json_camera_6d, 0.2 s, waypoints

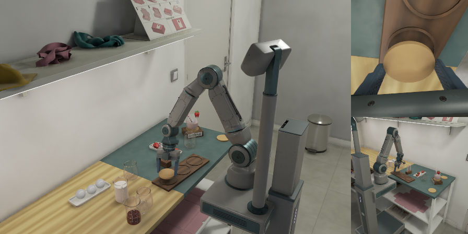R -44 284 1669, -8 98 19, 94 13 -31, 83. Base. Camera 1015, -2 -91 -42
{"arm": {"position": [-0.044, 0.284, 1.669], "rotation": [0.328, -0.154, 0.932, 0.942, 0.134, -0.309], "gripper": 0.083}, "base": [0.000, 0.000, 0.000]}

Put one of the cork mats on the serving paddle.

{"arm": {"position": [-0.041, 0.295, 1.673], "rotation": [0.330, -0.155, 0.931, 0.941, 0.134, -0.311], "gripper": 0.079}, "base": [0.000, 0.000, 0.000]}
